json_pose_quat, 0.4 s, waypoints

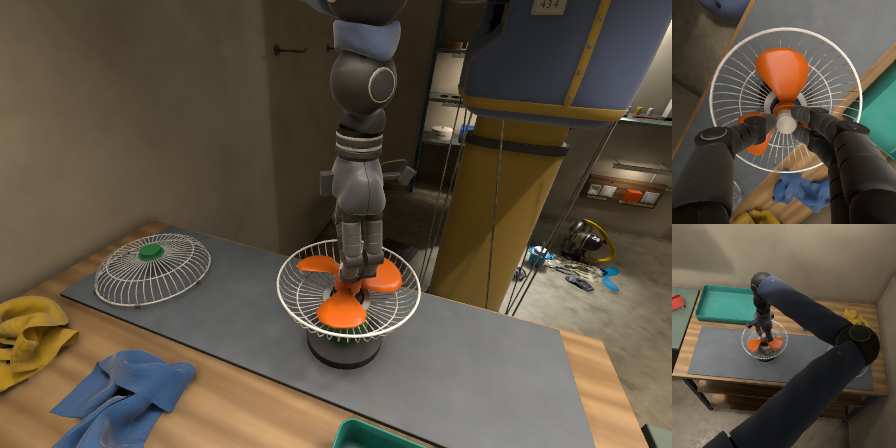R 770 -271 184, -1 0 -100, 79 61 -1, 19, tips 0 -21 176, 15 19 177, -15 23 178. Base. Camera 1147 -139 490, -79 -34 -51, -41 91 4
{"arm": {"position": [0.770, -0.271, 0.184], "rotation": [0.005, -0.443, -0.897, 0.001], "gripper": 0.019, "thumb": [0.000, -0.021, 0.176], "index": [0.015, 0.019, 0.177], "middle": [-0.015, 0.023, 0.178]}, "base": [0.000, 0.000, 0.000]}

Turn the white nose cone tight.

{"arm": {"position": [0.769, -0.270, 0.182], "rotation": [0.006, -0.617, -0.787, 0.004], "gripper": 0.004, "thumb": [0.000, -0.008, 0.170], "index": [0.015, 0.009, 0.174], "middle": [-0.015, 0.008, 0.174]}, "base": [0.000, 0.001, -0.001]}
